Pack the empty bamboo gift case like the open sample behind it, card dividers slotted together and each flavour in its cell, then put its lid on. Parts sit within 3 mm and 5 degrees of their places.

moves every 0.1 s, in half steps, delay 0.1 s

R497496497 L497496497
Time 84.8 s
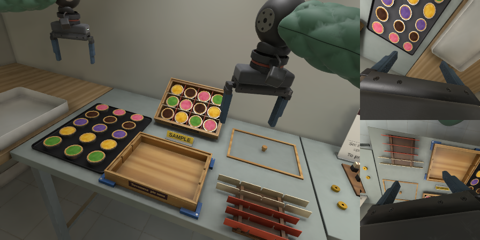C533 R546564352500600500400500496110e594523235 L410570442500600499400500496110e313531362

hold
R500498497
R505498496500498500500
R509498495
R511498494502496499500
R513500494502494499500
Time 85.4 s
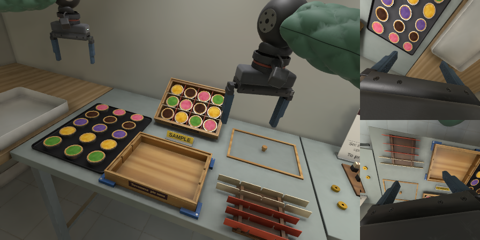C533 R548564351500600500400500495110e595524235 L410570442500600499400500496110e313531362

R518502493502494499500e504508502
R521502491502492499500e503508497
R522502490502492499500
R527502492501490502500
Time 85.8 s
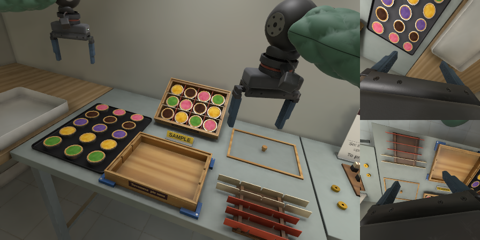C533 R552565350500600501400500490110e595526232 L410570442500600499400500496110e313531362

R529504492501490502500
R532508489502488499500 L499498498
R532508489502486499500
R534508488502486499500e510530497
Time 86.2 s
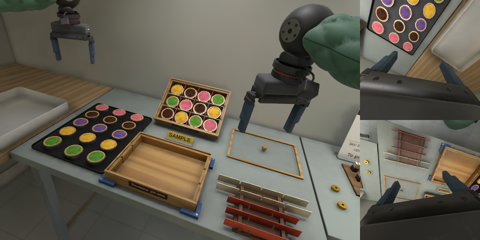C533 R558567349500600502402500482110e596530228 L410570442500600499400500496110e313531362

R534512488502486499500e513536497
R537514488502484499500e513538497
R537516488502482499500e513538500
R535516490502482499500e513540500
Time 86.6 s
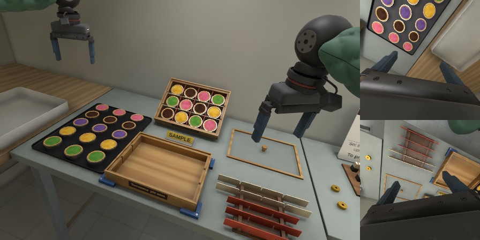C533 R566570347499600503404500472110e598535224 L410570442500600499400500496110e313531362

R535518490500482500500e512540503
R535520490499482498500e512540503
R535522490500480497500e512544503
R534522491502480499500e511542504
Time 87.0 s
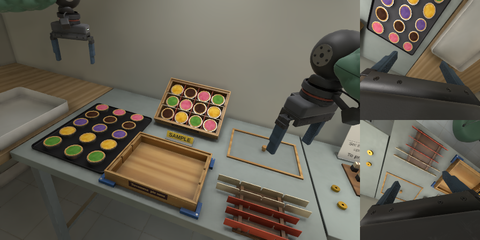C533 R574575345499600503409501459110e600542221 L410570442500600499400500496110e313531362

R532522492500478500500e512544506
R531524493500478500500e512544508
R526526494500478500500e510542510
R526526494499478498500e510542510
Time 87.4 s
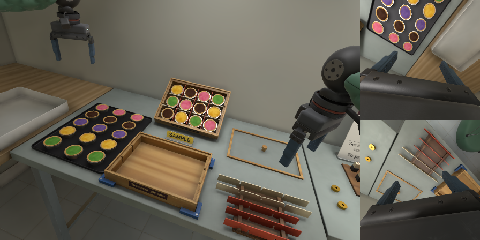C533 R582581344499600504417501445110e601551219 L410570442500600499400500496110e313531362

R526526497499478498500e510540512
R523526500500476500500e510542512
R520526499500476497500e508538514
R517524499500478497500e508538517
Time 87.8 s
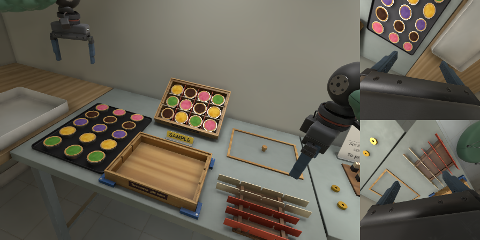C533 R588587344498600503428501431110e603559219 L410570442500600499400500496110e313531362

R516522500499480498500e508536517
R514522502499478498500e507530518
R515522503499478498500e506528521
R512520503500480500500e506530523
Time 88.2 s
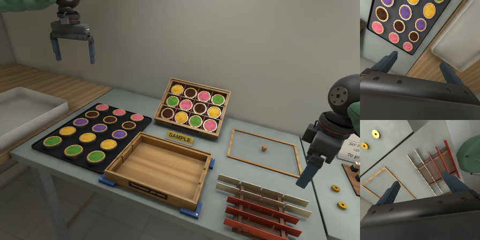C533 R592593344499600502440501420110e604565220 L410570442500600499400500496110e313531362

R511518504500482500500e505526516
R508518504499482498500e505522519
R505514503499484498500e505520522
R505512503499484498500e505520522
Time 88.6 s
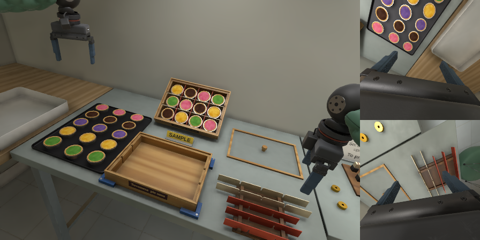C533 R594598346499600501452501412110e604571222 L410570442500600499400500496110e313531362

R505512503499486498500e504516517
R505510503499486498500e504514515
R504508502500488500500e503514520
R503504503500490500500e504512517
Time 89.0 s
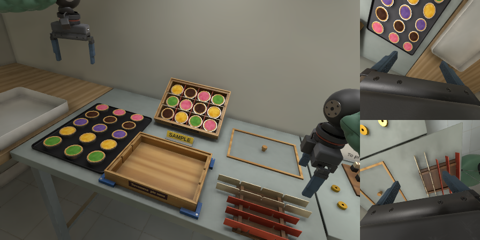C533 R596602347499600500462500407110e605574223 L410570442500600499400500496110e313531362

R501506502499492498500e503506516
R501504502500494497500e503506513
R500500500500496500500
R500496500
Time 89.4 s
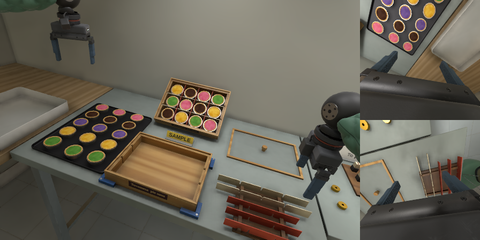C533 R597604348500600500468500405110e605576225 L410570442500600499400500496110e313531362

R499498498500498500500
hold
hold
hold
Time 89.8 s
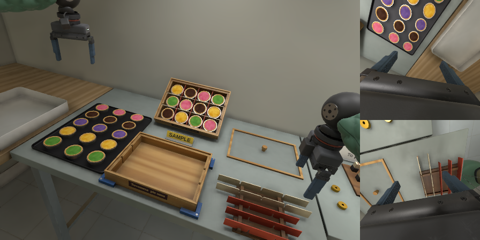C533 R597604348500600500470500405110e605576225 L410570442500600499400500496110e313531362

hold
hold
R497494497
R496492495
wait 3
R499514498
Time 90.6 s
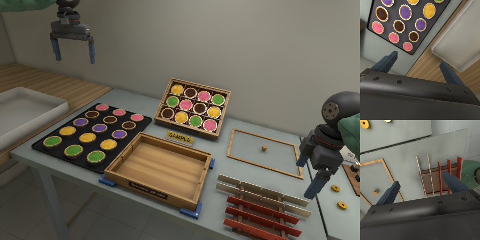C533 R597603348500600500470500405110e605576225 L410570442500600499400500496110e313531362

R499532498500500500460
R499540498500500500460
R497534497502500499460
R497526497502500499460
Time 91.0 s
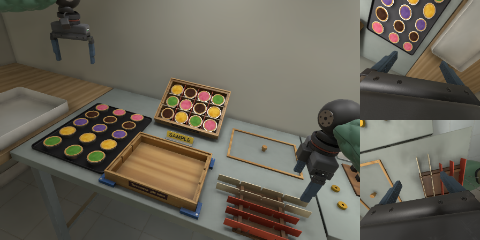C533 R597609348500600500470499405089e605576223 L410570442500600499400500496110e313531362

R497516497500500500460
R497506500500500500474
hold
hold
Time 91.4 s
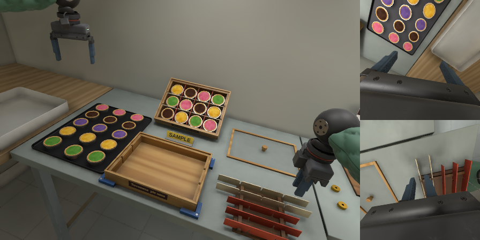C533 R597614348500600500469500405024e605576222 L410570442500600499400500496110e313531362

hold
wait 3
R474502506
R446508515e506508533
R423514523
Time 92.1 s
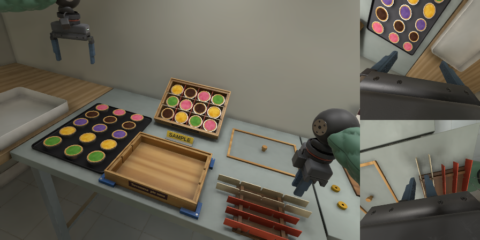C533 R595614348500600500469500405024e605576223 L410570442500600499400500496110e313531362

R418518525
R429526521
R450530512
R471530505
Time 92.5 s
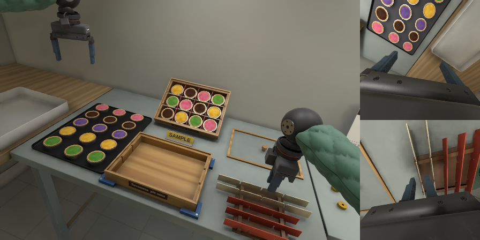C533 R579619353500600500469500405024e606576230 L410570442500600499400500496110e313531362

R490522500
R499512498
hold
hold
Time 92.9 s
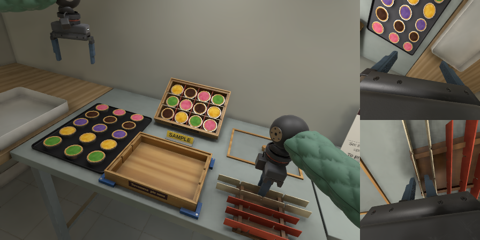C533 R576625354500600500469500405024e606576231 L410570442500600499400500496110e313531362

R499496498500500500476
hold
hold
hold
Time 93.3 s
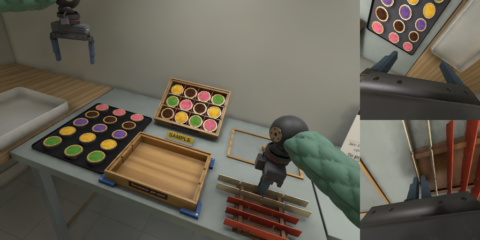C533 R576625354500600500469500405002e606576232 L410570442500600499400500496110e313531362

hold
hold
R497468497
R494440499
R475426507
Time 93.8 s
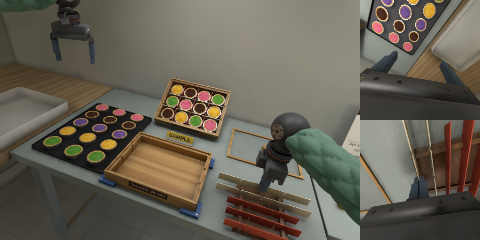C533 R576621354500600500469500405001e606576232 L410570442500600499400500496110e313531362

R450426514
R423452523500502500500
R404480531
R398496533
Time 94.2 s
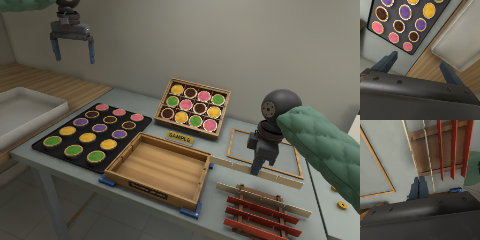C533 R564609358500600500469500405001e607576240 L410570442500600499400500496110e313531362

R398498533
R397498531
R399498530
R399498530
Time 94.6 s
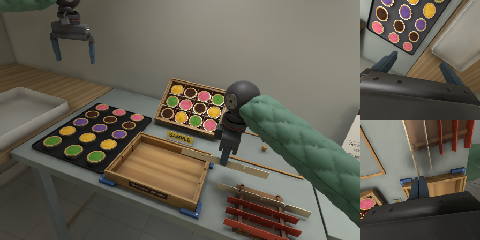C533 R542610366500600500469500405001e606576257 L410570442500600499400500496110e313531362

R397498531e483502603 Le513510507
R397498531e477498603
R400498532500502500500e473496604
R397500531e470502606
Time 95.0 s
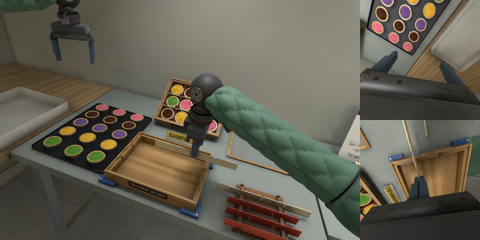C533 R520610373500600500468500405001e603577277 L410570442500600499400500496110e313531362

R398498533e466502604
R403498532
R406498529
R419498524
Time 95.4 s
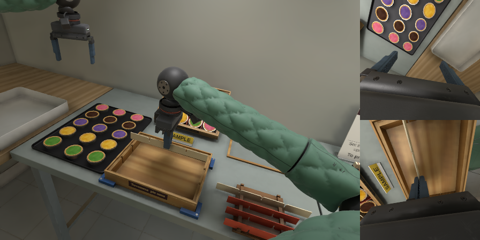C533 R499611380500600499468499405001e596576299 L410570442500600499400500496110e313531361

R435496518
R453496512501502502500
R468498508
R483498504
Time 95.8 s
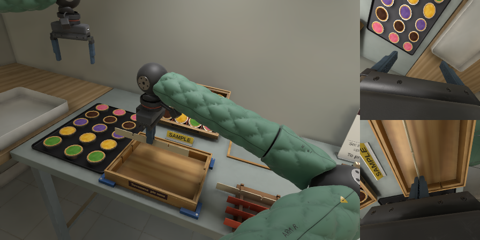C533 R487611384500600500467500406001e589576313 L410570442500600499400500496110e313531361

hold
hold
hold
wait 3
R524502488
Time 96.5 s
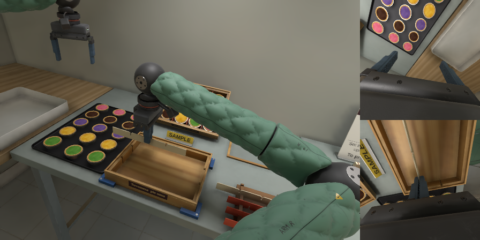C533 R485611385500600500467500406001e588577315 L410570442500600499400500496110e313531361

R551506480501500502500
R567510475503500503500
R562510476503498503500
R546514481e524504453
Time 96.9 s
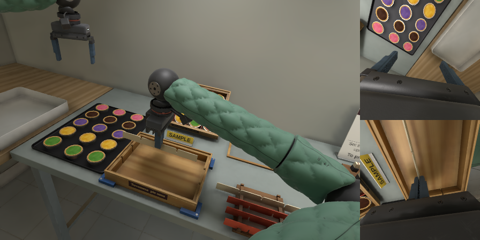C533 R496613381498600501467500406001e593578305 L410570442500600499400500496110e313531361

R527518489501500502500e514504473
R511518494e504504489
R503514497
R500506497
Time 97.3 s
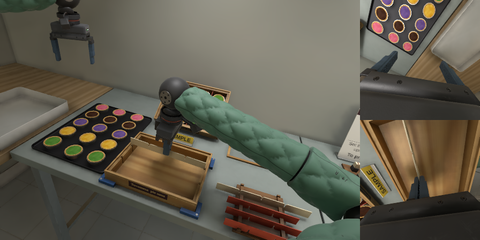C533 R502617379497600501468500405001e597578296 L410570442500600499400500496110e313531361

R502502496499500498500
R500504497499500496500
R499510498499500496500
R497516500499500496500
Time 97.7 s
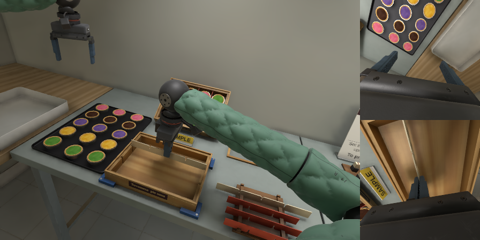C533 R502619379499600501468500405001e597579296 L410570442500600499400500496110e313530362

R496520498
R496520498
R499518498
R499512498
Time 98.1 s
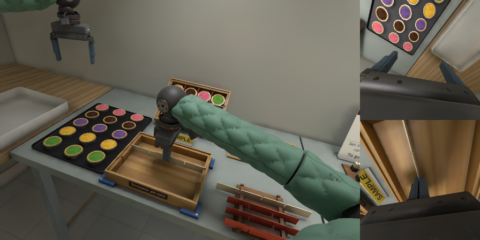C533 R502624379500600500468500405001e597580297 L410570442500600499400500496110e313531362

R497504497
R497500497
hold
R499498498
hold
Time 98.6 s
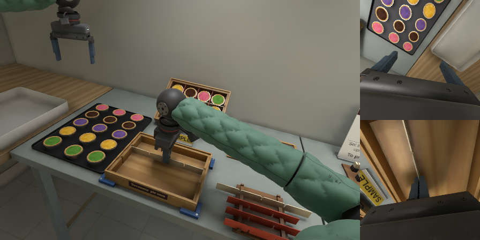C533 R502625379500600500468500405001e597580296 L410570442500600499400500496110e313530362

R499498498500500500513
hold
hold
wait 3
R500468497
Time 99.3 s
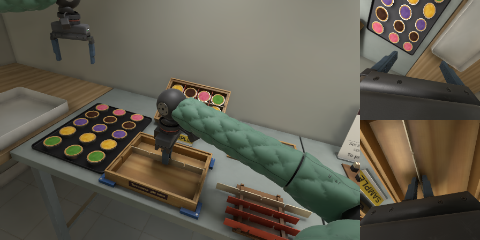C533 R502626379500600500468500405014e597580296 L410570442500600499400500496110e313531362

R508442494500500500510
R533434484
R562442471
R584464461
